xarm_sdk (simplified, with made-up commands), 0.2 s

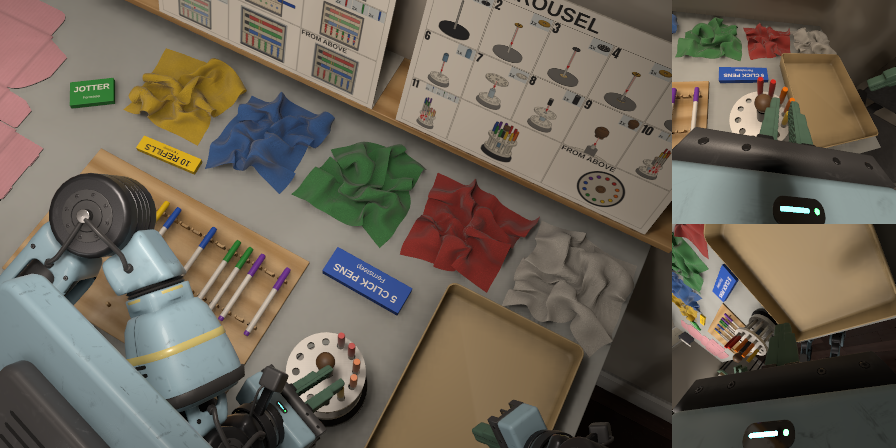R 625 -160 169, -10 51 -86, -11 -86 -50, 0. L 497 20 192, 84 5 -55, 7 -100 2, 14. Base. Camera 380 -150 1163, 25 33 -91, 80 -60 0
right.set_servo_cartesian([625.3, -160.0, 169.4, -149.9, 8.3, -2.3])
right.set_gripper_position(0)
left.set_servo_cartesian([497.1, 20.0, 191.5, 178.4, -56.8, 5.3])
left.set_gripper_position(107)
base.move(0.0, 0.0, 0.0)

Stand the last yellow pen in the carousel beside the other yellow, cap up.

right.set_servo_cartesian([625.5, -159.4, 169.2, -149.9, 8.3, -2.3])
right.set_gripper_position(3)
left.set_servo_cartesian([494.6, 65.1, 207.0, 178.9, -49.2, 6.6])
base.move(-0.1, 0.0, 0.0)
